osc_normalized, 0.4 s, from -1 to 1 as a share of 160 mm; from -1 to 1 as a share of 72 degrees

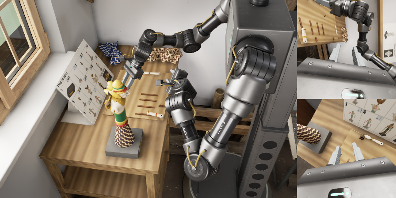R 607 -94 922, 44 37 -82, 64 -77 0, 37. L 359 -1 1081, 35 -85 -38, -33 -50 80, 37. Base. Camera 241 1037 1941, 15 -71 -69, -98 -17 -5

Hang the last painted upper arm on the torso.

[0.000, 0.000, 0.000, 0.000, 0.000, 0.000, 0.34, 0.038, -0.134, -0.561, 0.257, -0.012, 0.075, 0.32, 0.000, 0.000, 0.000]
